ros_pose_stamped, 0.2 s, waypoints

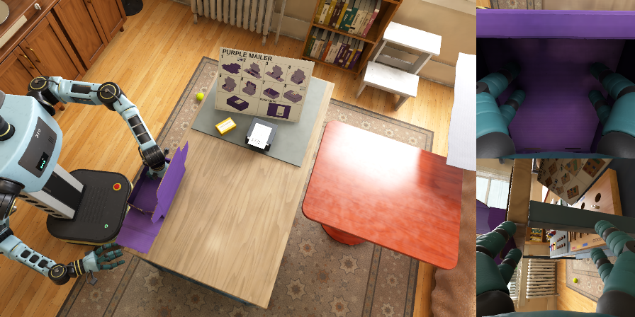R 398 -317 729, 85 48 -20, -6 -29 -95, 86, tips 18 -51 131, 19 51 131, -19 52 131, -19 -51 131. L 532 11 802, 1 0 -100, 98 -21 1, 75, tips 19 46 132, 19 -46 131, -19 -46 131, -19 50 131. Base. Camera 843 -471 2094, 0 43 -90, 99 10 5
right_pose: {position: {x: 0.3977, y: -0.3169, z: 0.7286}, orientation: {x: -0.710, y: 0.313, z: -0.378, w: 0.505}}
right_gripper: {position: 0.0859}
right_thumb: {thumb_x: 0.0184, thumb_y: -0.0509, thumb_z: 0.1314}
right_index: {index_x: 0.0186, index_y: 0.0511, index_z: 0.1312}
right_middle: {middle_x: -0.0186, middle_y: 0.0515, middle_z: 0.1311}
right_ring: {ring_x: -0.0186, ring_y: -0.0509, ring_z: 0.1312}
left_pose: {position: {x: 0.5321, y: 0.0106, z: 0.8018}, orientation: {x: 0.779, y: 0.627, z: 0.003, w: 0.002}}
left_gripper: {position: 0.0753}
left_thumb: {thumb_x: 0.0186, thumb_y: 0.0455, thumb_z: 0.1317}
left_index: {index_x: 0.0186, index_y: -0.0460, index_z: 0.1311}
left_middle: {middle_x: -0.0186, middle_y: -0.0457, middle_z: 0.1309}
left_ring: {ring_x: -0.0186, ring_y: 0.0498, ring_z: 0.1314}
base: {forward: 0.0000, left: 0.0000, turn_left: 0.000}

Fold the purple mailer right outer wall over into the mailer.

right_pose: {position: {x: 0.4039, y: -0.3045, z: 0.7634}, orientation: {x: -0.719, y: 0.312, z: -0.385, w: 0.488}}
right_thumb: {thumb_x: 0.0184, thumb_y: -0.0503, thumb_z: 0.1314}
right_index: {index_x: 0.0186, index_y: 0.0515, index_z: 0.1311}
right_middle: {middle_x: -0.0186, middle_y: 0.0521, middle_z: 0.1311}
right_ring: {ring_x: -0.0186, ring_y: -0.0506, ring_z: 0.1312}
left_pose: {position: {x: 0.5324, y: 0.0110, z: 0.7920}, orientation: {x: 0.780, y: 0.626, z: 0.002, w: 0.002}}
left_gripper: {position: 0.0837}
left_thumb: {thumb_x: 0.0187, thumb_y: 0.0497, thumb_z: 0.1317}
left_index: {index_x: 0.0186, index_y: -0.0497, index_z: 0.1311}
left_middle: {middle_x: -0.0186, middle_y: -0.0497, middle_z: 0.1310}
left_ring: {ring_x: -0.0186, ring_y: 0.0496, ring_z: 0.1306}
base: {forward: -0.0001, left: 0.0001, turn_left: 0.000}
